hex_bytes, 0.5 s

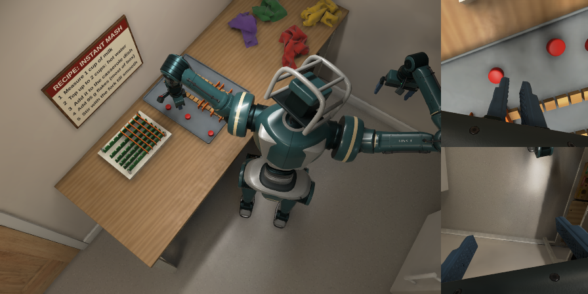R 672 1218 769, 0 100 0, -96 0 27, 110. L -256 1485 890, 0 100 0, -35 0 94, 17. Base. Camera 2379, -3 91 40, 100 3 0

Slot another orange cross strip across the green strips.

8008008008008008000003029138117EC82037CD92800800800
